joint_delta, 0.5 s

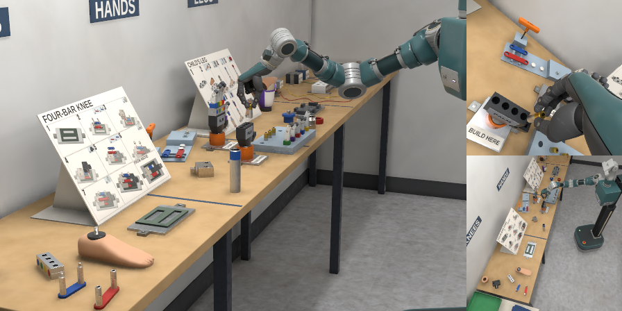R joints 54 33 -34 90 24 -97 48, 657 -233 956, -1 0 -100, 90 -43 -1, 5, tips 15 35 124, 24 54 125, 6 57 125, -9 41 57, -21 40 52. Torso joints 666. Base. Camera 881 2037 1408, -7 -96 -26, -100 8 0

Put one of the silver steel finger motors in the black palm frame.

R539411461418452517521495t501509497i499495498m500496498r499502499l500501499 B500500500
